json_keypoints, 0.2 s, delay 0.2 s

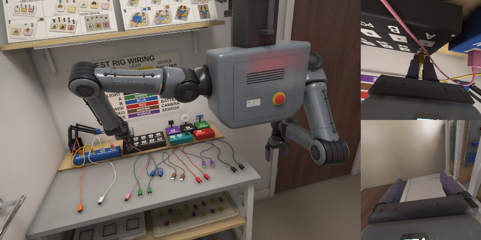R 175 -259 691, 0 0 -100, 0 100 0, 94. L 387 542 873, 79 2 -61, -2 100 0, 15. Base. Camera -726 392 1431, 90 -13 -41, -19 -98 -10
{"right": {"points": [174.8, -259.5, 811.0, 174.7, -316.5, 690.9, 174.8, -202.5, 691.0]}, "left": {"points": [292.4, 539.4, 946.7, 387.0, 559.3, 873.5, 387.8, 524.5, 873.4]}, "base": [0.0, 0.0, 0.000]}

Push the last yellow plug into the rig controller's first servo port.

{"right": {"points": [175.0, -260.3, 811.4, 175.0, -317.3, 691.4, 175.0, -203.3, 691.4]}, "left": {"points": [292.9, 538.1, 940.7, 387.0, 550.9, 866.6, 387.6, 530.9, 866.7]}, "base": [0.1, 0.2, -0.001]}
